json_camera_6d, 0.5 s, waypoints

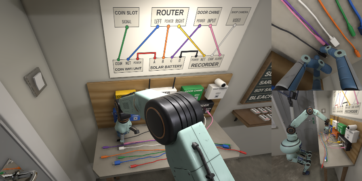R -74 281 735, -5 84 54, -90 20 -39, 28, tips 0 28 102, 16 9 146, -17 10 147. Base. Head -8 34. Camera 1428, 0 -83 -56
{"arm": {"position": [-0.074, 0.281, 0.735], "rotation": [0.437, 0.502, -0.746, -0.898, 0.197, -0.394], "gripper": 0.028, "thumb": [0.000, 0.028, 0.102], "index": [0.016, 0.009, 0.146], "middle": [-0.017, 0.010, 0.147]}, "base": [0.000, 0.000, 0.000], "head": [-0.132, 0.595]}

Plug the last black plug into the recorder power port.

{"arm": {"position": [-0.073, 0.289, 0.743], "rotation": [0.437, 0.503, -0.745, -0.898, 0.198, -0.393], "gripper": 0.029, "thumb": [0.000, 0.028, 0.102], "index": [0.016, 0.011, 0.148], "middle": [-0.018, 0.010, 0.147]}, "base": [0.000, 0.000, 0.000], "head": [-0.131, 0.597]}
